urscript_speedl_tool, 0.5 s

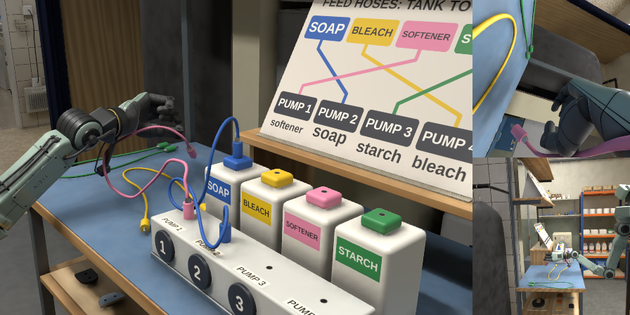R -123 305 1131, 95 20 25, -20 -23 95, 13, tips 22 34 128, 23 80 130, 7 53 89, -14 48 80. Base. Camera 443, 0 32 95, 100 0 0

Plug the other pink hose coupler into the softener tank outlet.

speedl(in_tool([0.121, 0.024, 0.042, -0.06, 0.48, -0.28]), a=5)
rq_move(226)
set_thumb([-0.002, 0.000, 0.000])
set_index([0.000, 0.000, 0.000])
set_middle([0.000, 0.000, 0.000])
set_ring([0.000, 0.000, 0.000])
set_base([0.000, 0.000, 0.000])
